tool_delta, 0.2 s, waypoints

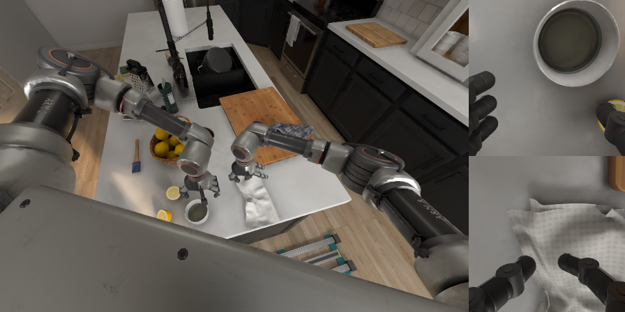R 35 674 333, 0 100 0, 96 0 27, 19, tips 0 -19 145, 23 102 129, 0 18 147, -23 101 131. L -130 628 252, -8 100 -2, -96 -9 -26, 90, tips 0 54 145, 23 -54 146, 0 -54 147, -23 -54 147. Base. Head 15 56. Camera 722, 0 83 56, 100 0 0

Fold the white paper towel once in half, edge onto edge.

R500500500500500500500t500500500i500500500m500500500r500503498 L500500500500500500501t500501500i500500500m500500500r500501500 B500500500
